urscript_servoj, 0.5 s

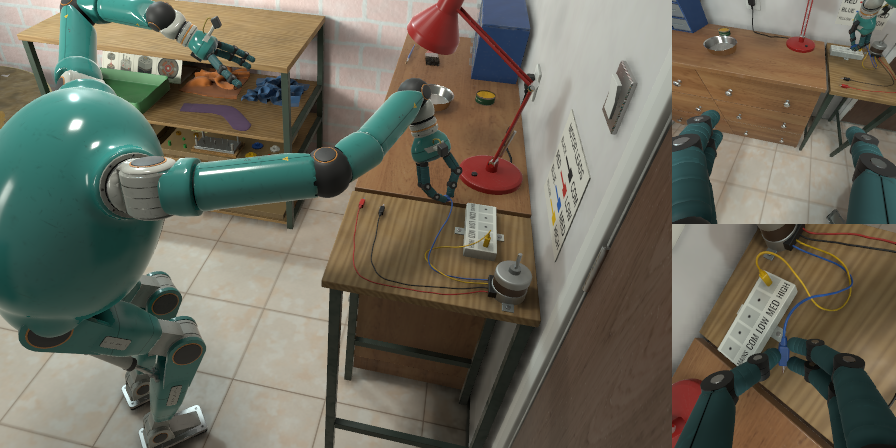R joints 116 60 -66 59 59 -103 -148, 695 -402 94, 14 -48 -86, -96 16 -24, 6, tips 0 -12 145, 12 12 146, -12 10 147. L joints -1 110 61 138 -91 45 -49, 460 164 217, 66 -50 -55, -59 -81 3, 126, tips 0 75 145, 12 -74 147, -12 -74 147. Torso joints 319. Base. Camera -45 -1071 797, 42 64 -64, 85 -53 3
servoj([2.0181, 1.0431, -1.1570, 1.0248, 1.0331, -1.7920, -2.5810]) # right
rq_move(244) # right
set_thumb([0.000, -0.012, 0.145]) # right
set_index([0.012, 0.012, 0.146]) # right
set_middle([-0.012, 0.010, 0.147]) # right
servoj([-0.0096, 1.9183, 1.0571, 2.4103, -1.5823, 0.7940, -0.8546]) # left
rq_move(0) # left
set_thumb([0.000, 0.075, 0.145]) # left
set_index([0.012, -0.074, 0.147]) # left
set_middle([-0.012, -0.074, 0.147]) # left
set_torso([0.319])
set_base([0.000, 0.000, 0.0000])

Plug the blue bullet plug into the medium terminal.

servoj([2.0203, 1.0699, -1.3000, 1.1540, 0.8262, -1.7571, -2.7044]) # right
rq_move(255) # right
set_thumb([0.000, 0.013, 0.131]) # right
set_index([0.012, -0.009, 0.137]) # right
set_middle([-0.012, -0.011, 0.136]) # right
